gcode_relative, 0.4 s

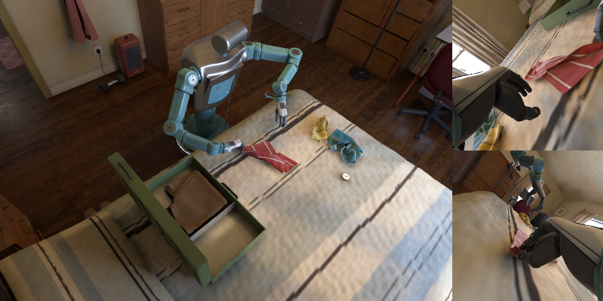R 548 -159 33, 16 51 -85, 26 81 53, 0, tips 15 32 124, 22 45 124, 5 44 124. L 592 118 127, 13 -6 -99, -90 42 -14, 39, tips 15 -20 124, 21 -74 125, 4 -74 125. Base. Camera 1235 -1018 1409, -42 45 -79, 66 75 7

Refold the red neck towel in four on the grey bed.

T1 G91 G1 X0.4 Y-1.5 Z3.3 A-2.3 B0.7 C0.0 S6.3
T1 M100 (thumb) -1.1 -17.0 3.8
T1 M100 (index) 2.5 22.5 5.8
T1 M100 (middle) -1.2 19.1 3.6
